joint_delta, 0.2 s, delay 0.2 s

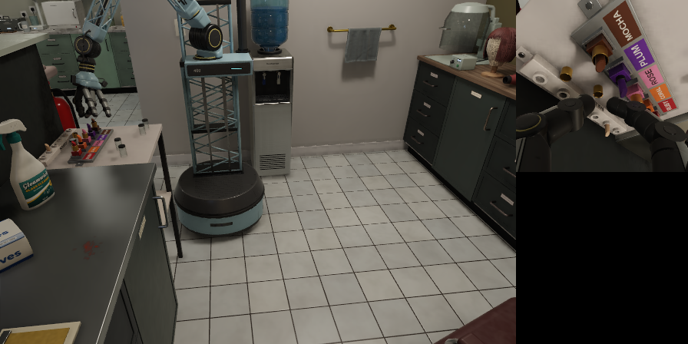R joints 44 35 -11 112 -130 -19 31, 512 -540 976, 33 -19 -93, 62 78 6, 13, tips 0 -21 174, 30 122 159, 0 16 175, -30 119 162. Torso joints 562. Base. Camera 2019 53 1486, -86 9 -50, 12 99 -2

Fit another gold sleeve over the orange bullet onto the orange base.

R362531364473477489737514t500494501i500504497m500509503r500507495
